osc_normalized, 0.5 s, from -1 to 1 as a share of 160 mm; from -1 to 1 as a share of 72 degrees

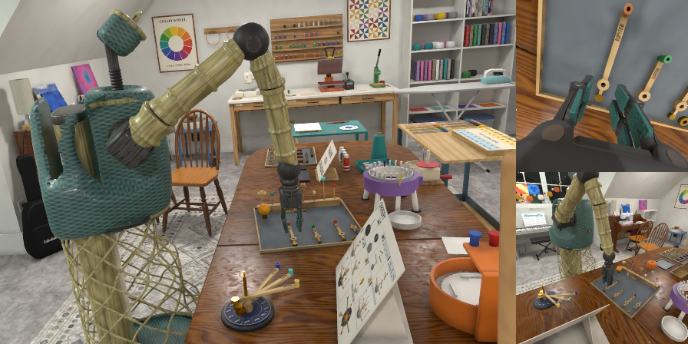R 611 -253 836, 0 0 -100, 98 -21 0, 39. Base. Camera 133 -1646 1560, 24 92 -32, 96 -27 -8

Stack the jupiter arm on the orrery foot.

[0.010, 0.013, -0.042, -0.004, 0.003, 0.010, 0.31, 0.000, 0.000, 0.000]
